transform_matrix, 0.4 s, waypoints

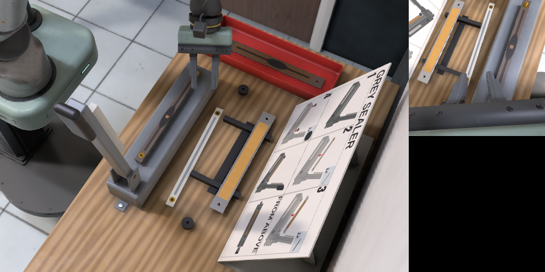R 518 92 111, 24 -49 -84, -90 -43 -1, 32. Camera 838 -514 1097, -23 43 -87, 88 47 0
matrix: 0.354 -0.905 0.238 0.518 -0.759 -0.426 -0.492 0.092 0.547 -0.006 -0.837 0.111; gripper: 0.032

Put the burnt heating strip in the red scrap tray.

matrix: 0.058 -0.998 0.039 0.484 -0.833 -0.070 -0.549 0.020 0.550 0.000 -0.835 0.102
